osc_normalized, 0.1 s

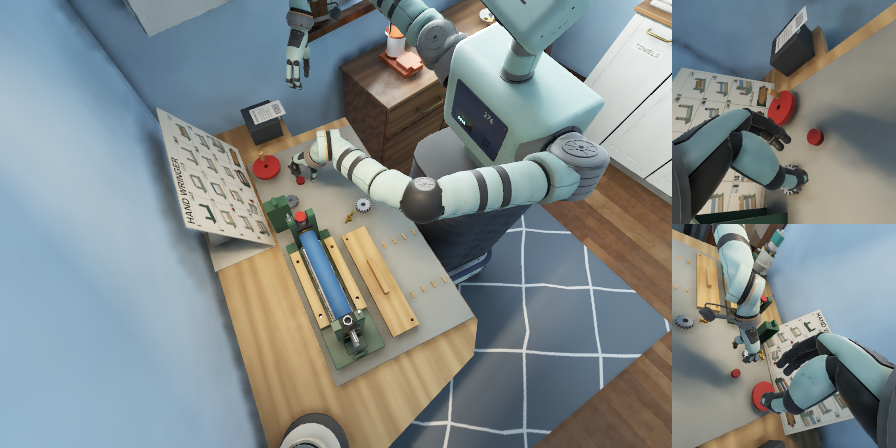R 451 -307 315, 0 1 -100, 76 65 0, 35, tips 13 15 104, 18 63 106, 3 63 105. L 529 -180 91, 11 8 -99, -55 83 1, 38, tips 13 -14 105, 18 -65 106, 3 -64 105. Base. Camera 642 394 875, -14 -43 -89, -91 42 -6

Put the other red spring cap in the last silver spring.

[0.003, -0.004, 0.002, 0.000, 0.000, 0.000, 0.13, 0.000, 0.000, 0.000, 0.000, 0.000, 0.000, 0.000, 0.000, 0.000, 0.013, -0.079, -0.074, -0.003, -0.014, -0.005, 0.06, 0.000, 0.000, 0.000, 0.000, 0.000, 0.000, 0.000, 0.000, 0.000, 0.000, 0.000, 0.000]
